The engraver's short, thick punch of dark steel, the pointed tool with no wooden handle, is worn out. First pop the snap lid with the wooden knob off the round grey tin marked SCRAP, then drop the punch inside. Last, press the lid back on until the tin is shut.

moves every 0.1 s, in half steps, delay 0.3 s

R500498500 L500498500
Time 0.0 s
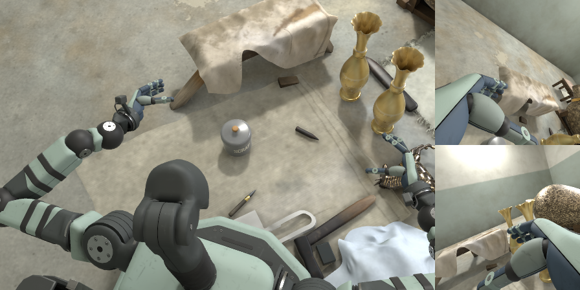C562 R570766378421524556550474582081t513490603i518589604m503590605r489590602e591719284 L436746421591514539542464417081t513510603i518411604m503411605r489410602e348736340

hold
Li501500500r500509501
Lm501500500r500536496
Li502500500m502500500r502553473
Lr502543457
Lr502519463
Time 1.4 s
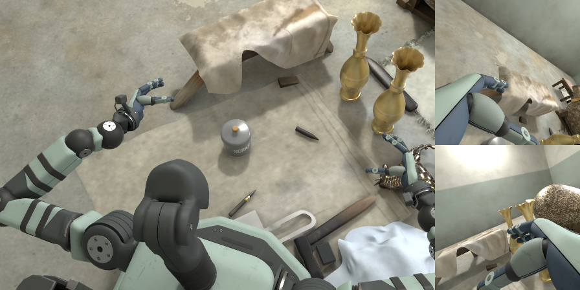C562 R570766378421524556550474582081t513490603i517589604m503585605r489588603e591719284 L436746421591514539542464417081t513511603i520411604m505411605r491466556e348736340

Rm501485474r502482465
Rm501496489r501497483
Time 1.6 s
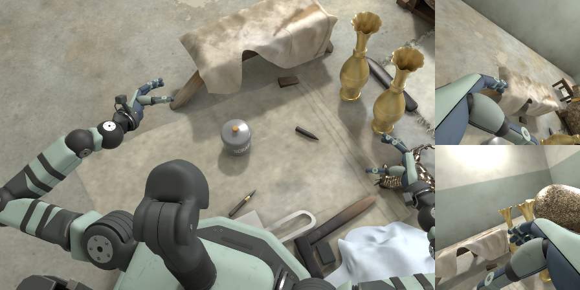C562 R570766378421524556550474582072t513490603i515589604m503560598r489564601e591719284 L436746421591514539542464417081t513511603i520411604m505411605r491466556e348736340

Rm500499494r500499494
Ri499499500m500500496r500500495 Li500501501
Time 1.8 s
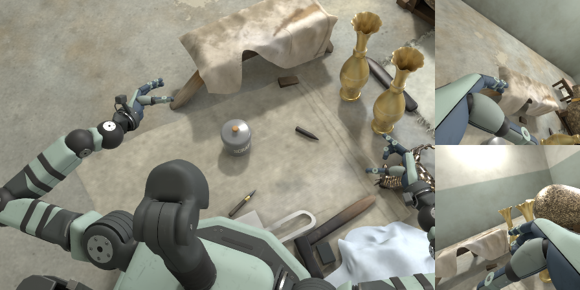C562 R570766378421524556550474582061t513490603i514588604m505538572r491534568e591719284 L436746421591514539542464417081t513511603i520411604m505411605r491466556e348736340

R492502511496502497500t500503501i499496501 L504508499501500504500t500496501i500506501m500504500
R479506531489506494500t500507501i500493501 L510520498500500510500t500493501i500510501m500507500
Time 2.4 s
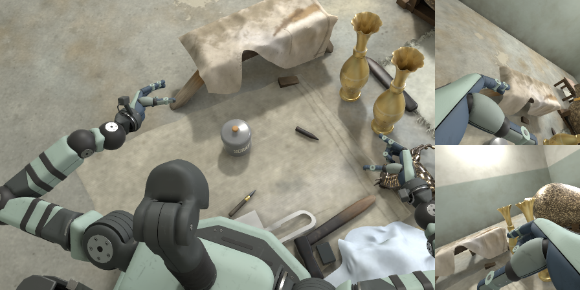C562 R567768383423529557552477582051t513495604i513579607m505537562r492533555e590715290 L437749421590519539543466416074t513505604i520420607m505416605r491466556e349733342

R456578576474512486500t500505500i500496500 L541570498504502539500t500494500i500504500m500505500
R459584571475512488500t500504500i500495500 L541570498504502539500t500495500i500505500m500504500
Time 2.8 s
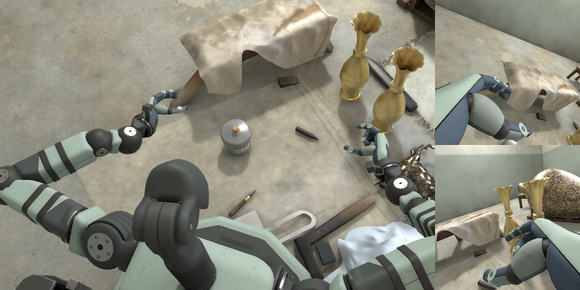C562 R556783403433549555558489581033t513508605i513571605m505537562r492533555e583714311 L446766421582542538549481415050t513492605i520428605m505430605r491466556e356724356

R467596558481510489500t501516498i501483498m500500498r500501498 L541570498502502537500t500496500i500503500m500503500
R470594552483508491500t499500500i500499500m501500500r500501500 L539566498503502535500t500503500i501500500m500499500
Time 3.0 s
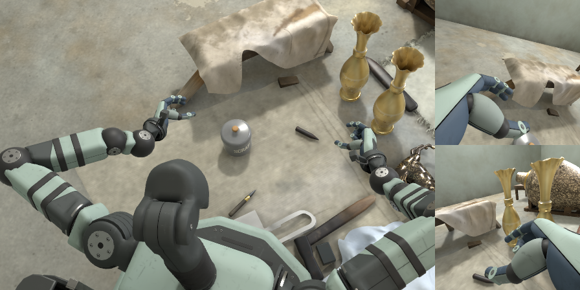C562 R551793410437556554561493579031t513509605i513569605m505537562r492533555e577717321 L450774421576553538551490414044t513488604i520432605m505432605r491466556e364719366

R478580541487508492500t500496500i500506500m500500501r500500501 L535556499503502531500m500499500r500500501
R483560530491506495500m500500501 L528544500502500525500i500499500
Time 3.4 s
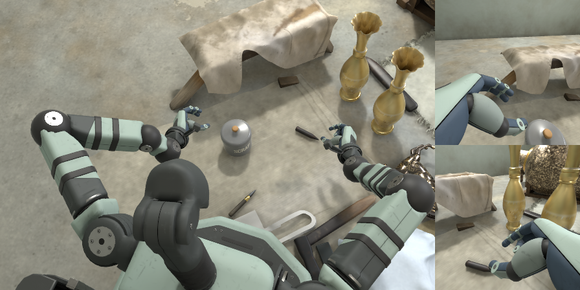C562 R545814421444566550566498575024t513514604i513564605m505537562r491534555e566729335 L458789421560570538550505413042t513488604i520433605m505433605r491466555e388715382

R495514507 L506510501501500508500
hold
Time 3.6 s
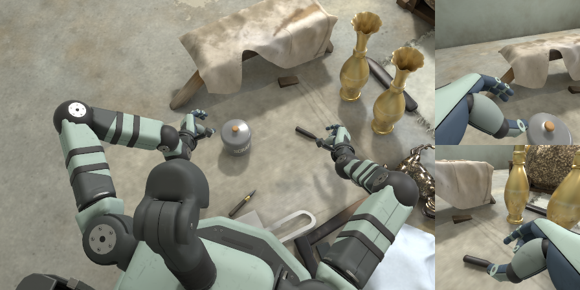C562 R544818423445568549567500575028t513511604i513567605m505537562r492534556e562733337 L459793421556573538549508413043t513489604i520433605m505433605r491466556e396718386

L500500498
hold
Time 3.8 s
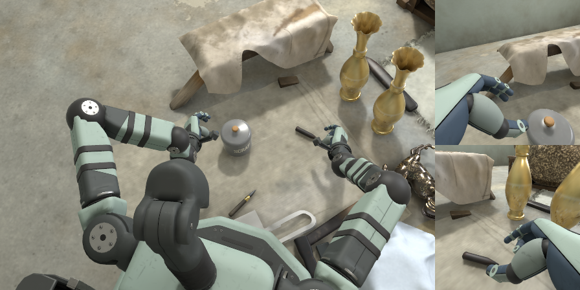C562 R543821424447569549568500574029t513511604i513568605m505537562r492534556e561735338 L460795421553576539549510413044t513489604i520433605m505432605r491466556e399719387

hold
hold
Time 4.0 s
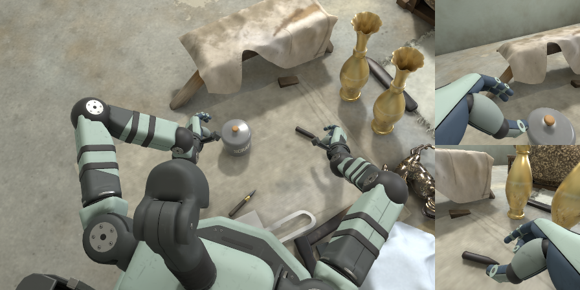C562 R543821424447569549568500574029t513511604i513568605m505537562r492534556e561735338 L461795421553576539549510413044t513489604i520433605m505432605r491466556e399719387

hold
L500496498
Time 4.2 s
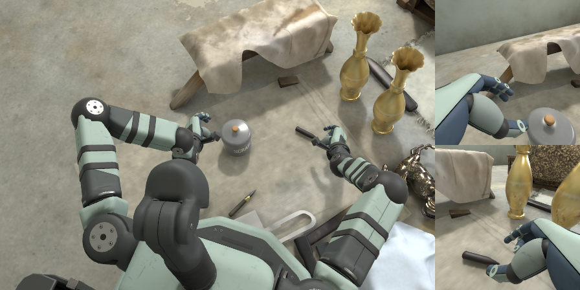C562 R543821424447569549568500574029t513511604i513568605m505537562r492534556e561735338 L461795421553576539549510413044t513489604i520433605m505432605r491466556e399719387

R500496500
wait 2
R500502500t500501500 L502502500
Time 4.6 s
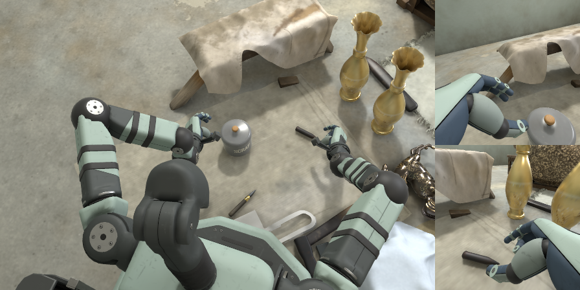C562 R543821424447569549568500574029t513511604i513568605m505537562r492534556e561734338 L461795421553576539549510413044t513489604i520433605m505432605r491466556e399719387

R497512510t500505500i500496500 L515516506t500496500i500504500m500504500
R489526521t500506500i500495500 L530532513t500495500i500502500m500502500r500500499
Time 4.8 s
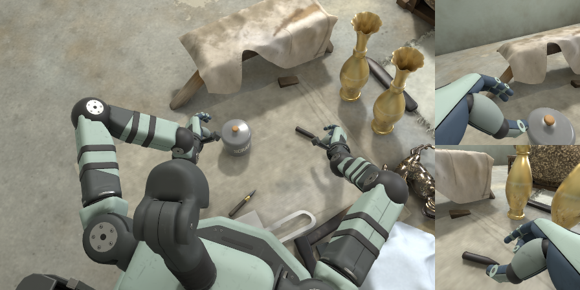C562 R543821424447569549568500574029t513511604i513568605m505537562r492534556e561734338 L461795421553576539549510413044t513489604i520433605m505432605r491466556e399719387

R483542532t501518497i501483497m500500498r500500498 L544548519t501482497i499509499m500508498r500500498
R480550539t500501500i500499500m500501500r500500499 L551556524t500499500i500502500m500502500r501500500
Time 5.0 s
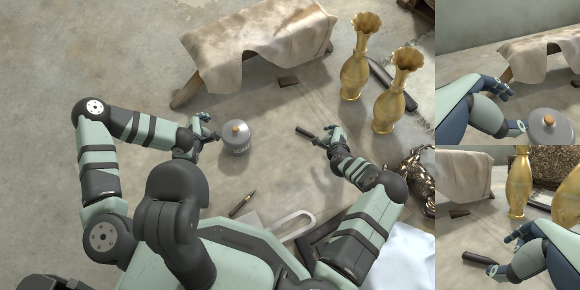C562 R543821425447569549568500574028t513511604i513568605m505537562r492534556e560736339 L461795421553576539549510413043t513489604i520433605m505433605r491466556e401720387

R474546540m500500501r500500501 L549556526502500498500t500492499i500506499m500505499r500500499
R473536534m500500501r500500501 L539548522t499507501i501498500m500498501r500500501
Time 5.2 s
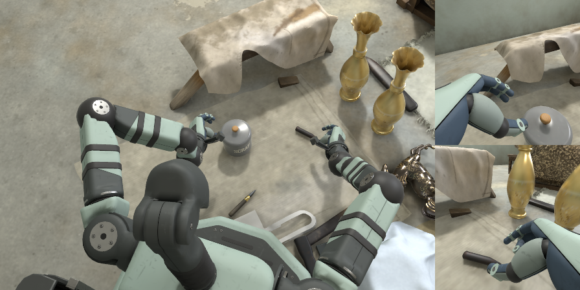C562 R541825428447569548567500574021t513516604i513563605m505537562r492534556e556741340 L465800423553576539549510413037t513485604i520435605m505435605r491466555e406723389

R478524525 L528534516
R485512516 L517520511
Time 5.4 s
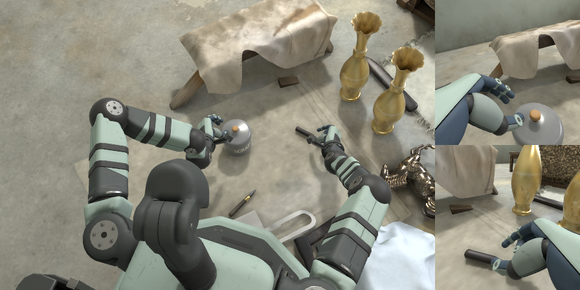C562 R539831432447569548567500574015t513521604i513559605m505537562r492534555e550749342 L471807426553576539549510413028t513479603i520439605m505438604r492466555e413726390

R493504509 L508508503
L502502500
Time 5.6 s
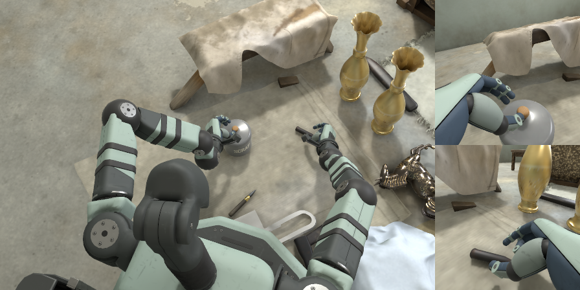C562 R536834435447569548567500574021t513516604i513563605m505537563r492534556e545755342 L475812428553575539549511413029t513480604i520439605m505438605r492466555e417729390

hold
hold
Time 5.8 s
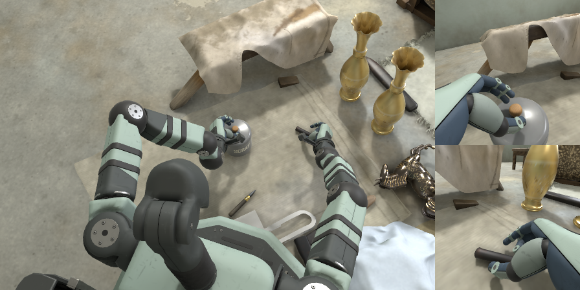C562 R534836437447569549567500574022t513516604i513563605m505537562r492534556e543757342 L476814429553575539549511413035t512484604i520437605m505437605r492466556e419729390

R500510500t500502500i500499500 L498498500t501498500i500501500m500501500
R498518500t500504500i500496500
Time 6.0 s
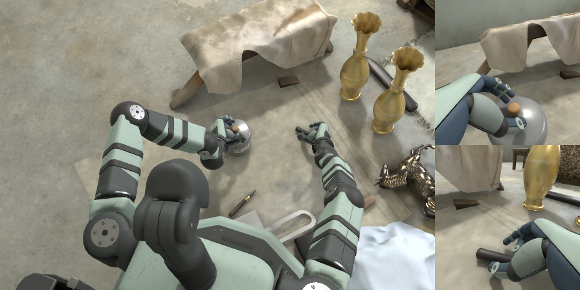C562 R534836437447569549567500574022t513516604i513563605m505537562r492534556e543757342 L476814429553575539549511413035t512484604i520437605m505437605r492466556e419729390

R496514499t500505500 L498500500t501494499i499502500m500503499r500500498
Ri500496500 Lt500498500i500502500m500502500r500501500
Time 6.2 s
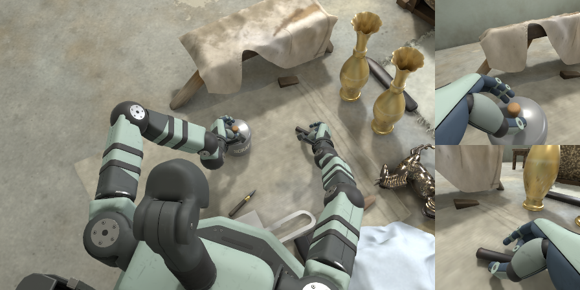C562 R534836437447569549568500574022t513516604i513563605m505537562r492534556e542759342 L476814429553575539549511413035t512484604i520437605m505437605r492466556e419729390

Rt500501500i500499500 Lt500497500i500504500m500504500r500500501
Rt500506499i500495499m500500499r500500499 Li500501500m500501500r500500501
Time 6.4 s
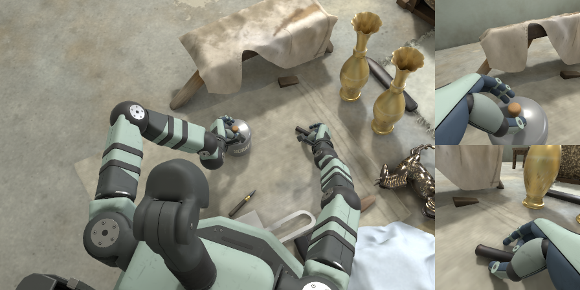C562 R534838437447569549568500574019t513517604i513561605m505537562r492534555e540761341 L476814429553575539549511413032t513483604i520438605m505438605r492466555e419729390

Rt500508499i501493499m500500497r500500497 L500498500t500501500
Ri500493499
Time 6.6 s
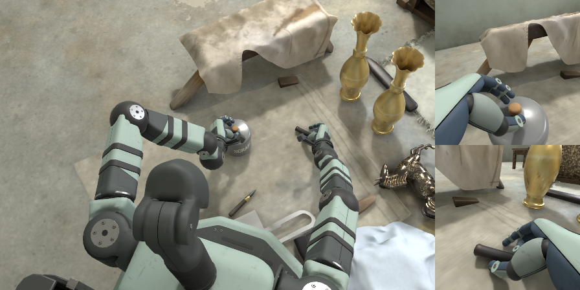C562 R534838438447569549568500574019t513517605i513561605m505537562r492534555e540761341 L476814429553575539549511413029t513480604i520439605m505439605r492467555e419729390

R499502496t499507499m500500497r500500498 Lt500497500i500502500m500502500r500500499
Rt499506499i500495499m500500497r500500498 Lt500500501i500500501m500500501r500500499
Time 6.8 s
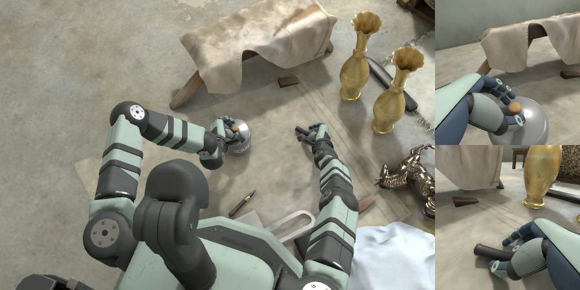C562 R534838438447569549568500574017t514519605i513559605m505537562r492534554e540761341 L476814429553575539549511413026t513479604i520441605m505441605r492466556e419729390

Ri500495499r500500498 Li500499500r501500500
Rt499505499i500495499m500500497r500500498 Lt500496500i500502500m500502500r500500499
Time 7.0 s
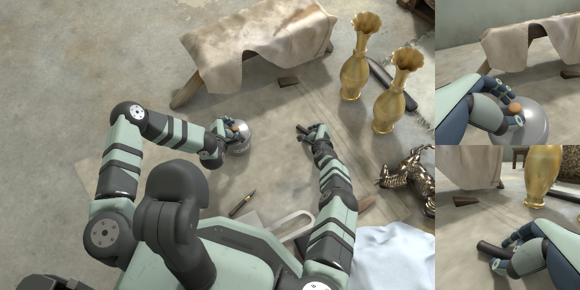C562 R534838438447569549568500574012t514522604i513556605m505537560r492534552e540761341 L476814429553575539549511413028t513481604i520440605m505440605r492466556e419729390

Ri500495499r500501498 Lt500498500i500502500m500502500r500500501
Rm500500498 Lt500496500i500505500m500505500
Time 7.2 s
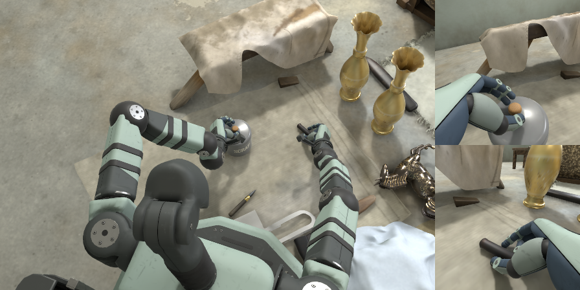C562 R534838438447569549568500574009t514525604i513555605m505537558r492534551e540761341 L476814429553575539549511413026t513480604i520441605m505441605r492466555e419729390

Rt499503499i500496499m500501498 Lt499500500i500505500m500505500r500500501
Rr500501499 Li500505500m500505500
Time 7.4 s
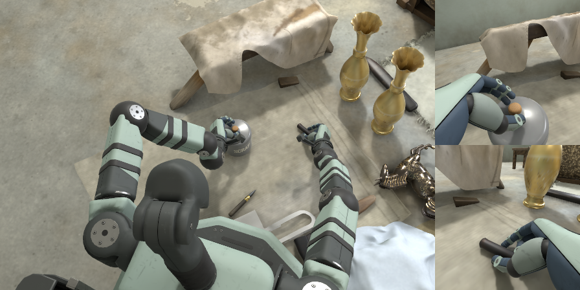C562 R534838438447569549568500574006t514527604i513554604m505537556r492534550e540761341 L476814429553575539549511413023t513478605i520442605m505442605r492466555e419729390

Ri500496499 Li500505500m500505500
Li500505500m500505500
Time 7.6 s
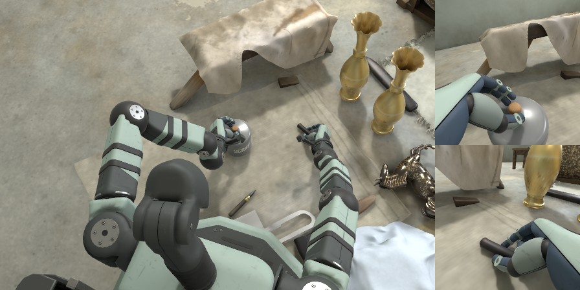C562 R534838438447569549568500574006t514527604i513553604m505537555r492535549e540761341 L476814429553575539549511413021t513478605i520444605m505444605r492466556e419729390

Li500505500m500501500
Lt500499500i500506500
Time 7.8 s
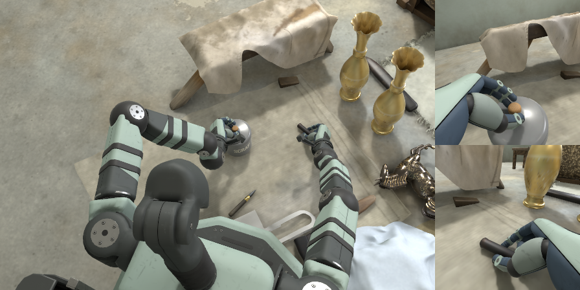C562 R534838438447569549568500574006t514527603i513553604m505538554r491535549e540761341 L476814429553575539549511413019t512478605i520447605m505447605r492466556e419729390

Lt500496499i500501499m500503499
Lt501491498i499502498m500505498r500500498
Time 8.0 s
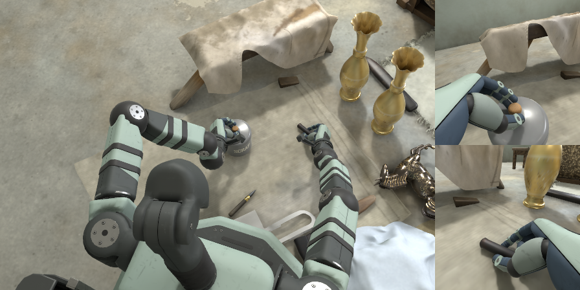C562 R534838438447569549568500574006t513527603i513553604m505538554r491536548e540761341 L476814429553575539549511413017t512479605i520450606m505449606r492466556e419729390

Lt501492499m500504499
Lr500500497
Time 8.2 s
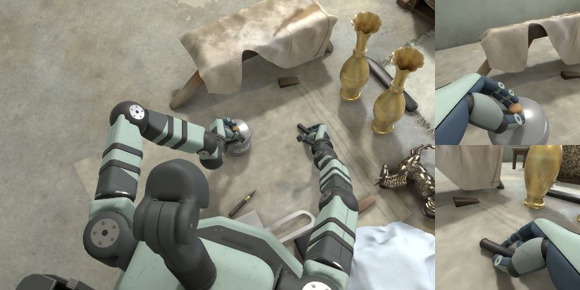C562 R534838438447569549568500574006t513527603i513553604m505538554r491536548e540761341 L476814429553575539549511413017t512479605i521452606m505449606r492466556e419729390

L500502500t500494499
L500506500r500500498
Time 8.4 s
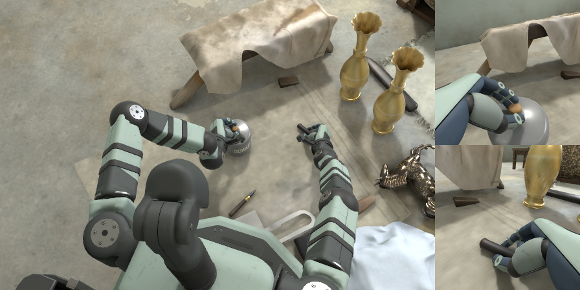C562 R534838438447569549568500574006t513527603i513553604m505538554r491536548e540761341 L476814429553575539549511413015t513478605i520451605m505449606r492466555e419729390

hold
Li499504499r500499498
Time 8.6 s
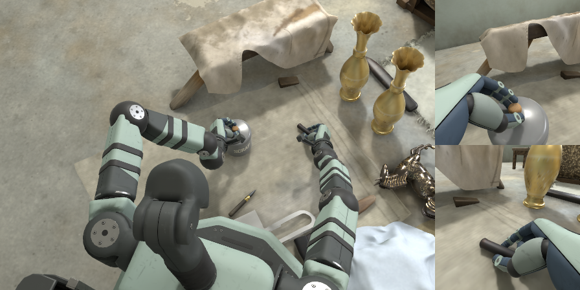C562 R534838438447569549568500574006t513527603i513553604m505538554r491536548e540761341 L476814429553575539549511413015t513477605i520450605m505450606r492466553e419729390

Lt500493498m500503498
Lt500492498m500504498r500499498
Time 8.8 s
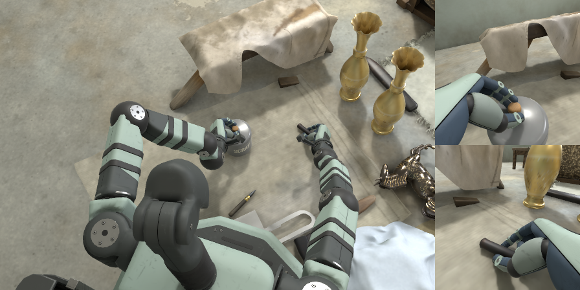C562 R534838438447569549568500574006t513527603i513553604m505538554r491536548e540761341 L476814429553575539549511413015t513477605i520450605m505450606r492466551e419729390

hold
Li499505499r500499498
R500498498 Lt500493498
R498478498498500498500 L500496498
R494452497499498496500 L500488498
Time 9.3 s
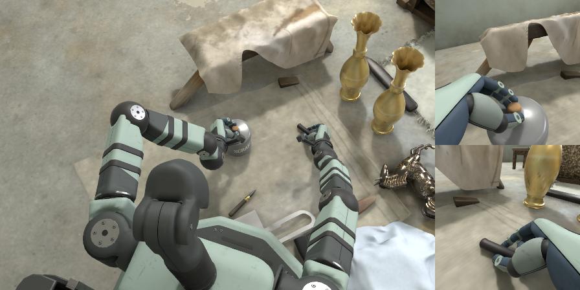C562 R534838438447569549568500574006t513527603i513554604m505538554r491536548e540761341 L476814429553575539549511413014t513477605i520451605m505450605r492464549e419730390

R486418500496490489500i501496499 L500478500
R472404498493480481500t501503499 L498468500500500500500
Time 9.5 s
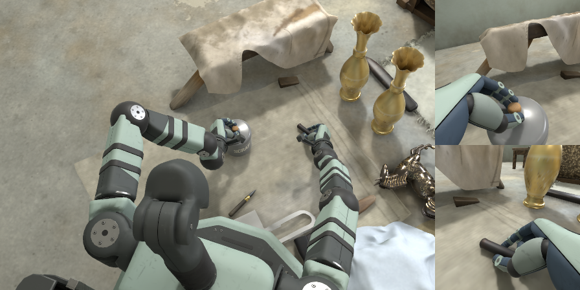C562 R534837437447570548567500574005t513527603i513553604m505538554r491536548e542758342 L476814429553575539549511413014t513477604i520451605m505450605r492464548e419729390

R450402496492474474500 L490458498
R430416493490472472500 L477450494e462476500
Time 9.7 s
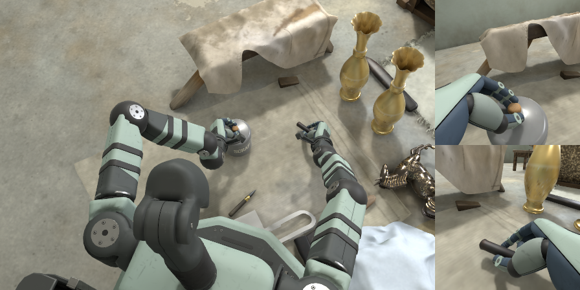C562 R532829437448572546565499576006t513527603i513553604m505538554r491536548e546748344 L476812429553575539549511413014t512478604i520451605m505450605r492464548e418728390

R410436492490472472500t500503500 L445458490e436472496
R400456491488472472500 L414476483
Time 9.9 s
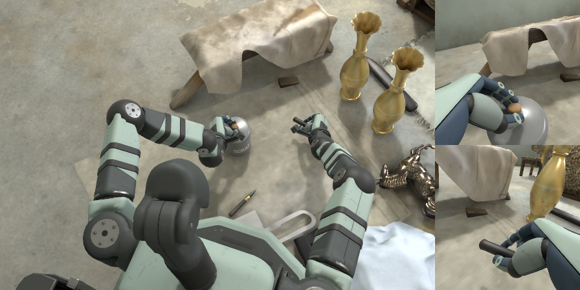C562 R525817436453580537555494583005t513527603i513553604m505538554r491536548e546735347 L474807429553575539549510413014t512478604i520451605m505450605r492464548e416726390

R394468490490474474500 L398486478
R393476488491476476500t500504499i500496499 L398486478
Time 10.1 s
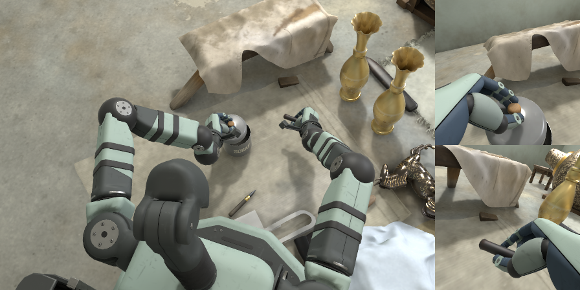C562 R515811435458586529546492589006t513527604i513552604m505538554r491536548e542725349 L467803428553575539549511413014t512478604i520451605m505450605r492464548e409723389

R391486487491476478500 L408490482
R390494489491480478500e432504506 L420492484
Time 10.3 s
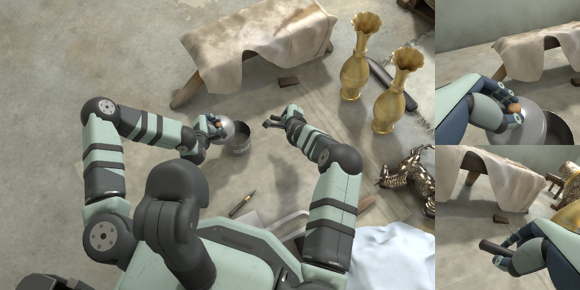C562 R504809433464591522536491593006t513527604i513552604m505538554r491536548e534720350 L456802425553575539549511413014t512478604i520451605m505450605r492464548e400718387

R403500489494484483500t501505499e446522508 L439492489
R421504490496488487500e459526504 L463492492
